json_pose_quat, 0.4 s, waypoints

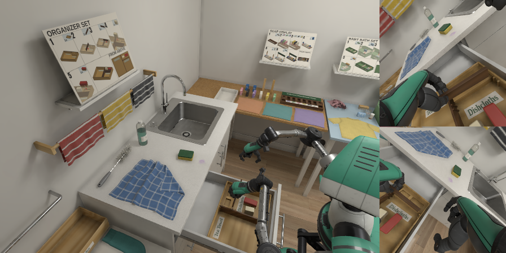R 522 -228 237, -15 1 -99, 99 7 -15, 39, tips 15 9 116, 15 84 117, 6 43 74, -10 40 66, -22 39 59. L 543 -37 138, 6 0 -100, -100 1 -6, 3, tips 15 -38 124, 23 -56 125, 7 -56 125, -10 -43 56, -22 -42 51. Base. Camera 486 764 1164, 31 -74 -59, -92 -40 1
{"right": {"position": [0.522, -0.228, 0.237], "rotation": [0.059, -0.679, -0.730, 0.045], "gripper": 0.039, "thumb": [0.015, 0.009, 0.116], "index": [0.015, 0.084, 0.117], "middle": [0.006, 0.043, 0.074], "ring": [-0.010, 0.040, 0.066], "little": [-0.022, 0.039, 0.059]}, "left": {"position": [0.543, -0.037, 0.138], "rotation": [0.021, -0.703, 0.711, -0.021], "gripper": 0.003, "thumb": [0.015, -0.038, 0.124], "index": [0.023, -0.056, 0.125], "middle": [0.007, -0.056, 0.125], "ring": [-0.010, -0.043, 0.056], "little": [-0.022, -0.042, 0.051]}, "base": [0.000, 0.000, 0.000]}

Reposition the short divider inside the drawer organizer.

{"right": {"position": [0.506, -0.280, 0.227], "rotation": [0.005, -0.638, -0.770, -0.002], "gripper": 0.040, "thumb": [0.016, 0.009, 0.116], "index": [0.016, 0.083, 0.116], "middle": [0.006, 0.044, 0.073], "ring": [-0.010, 0.040, 0.065]}, "left": {"position": [0.542, -0.055, 0.109], "rotation": [0.000, -0.715, 0.699, 0.003], "gripper": 0.000, "thumb": [0.017, -0.050, 0.120], "index": [0.022, -0.049, 0.122], "middle": [0.006, -0.050, 0.121], "ring": [-0.010, -0.043, 0.055], "little": [-0.021, -0.041, 0.052]}}
